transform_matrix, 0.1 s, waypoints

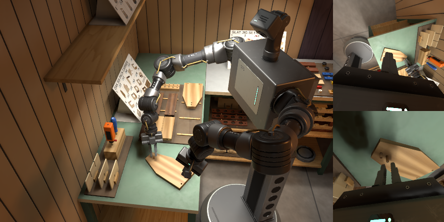R 559 -128 65, 5 37 -93, -99 13 0, 14. L 500 224 309, 20 -23 -95, 63 -72 31, 0. Base. Camera 745 919 1264, -19 -74 -65, -96 27 -3
right matrix: -0.122 -0.991 0.053 0.559 -0.920 0.133 0.369 -0.128 -0.372 -0.004 -0.928 0.065; gripper: 0.014
left matrix: 0.753 0.627 0.201 0.500 0.658 -0.717 -0.232 0.224 -0.002 0.307 -0.952 0.309; gripper: 0.000
base: 0.000 0.000 0.000

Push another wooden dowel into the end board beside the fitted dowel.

right matrix: -0.126 -0.990 0.058 0.559 -0.919 0.139 0.370 -0.128 -0.374 -0.006 -0.927 0.064; gripper: 0.000
left matrix: 0.753 0.627 0.201 0.500 0.658 -0.717 -0.232 0.224 -0.002 0.306 -0.952 0.309
base: 0.001 0.000 0.000
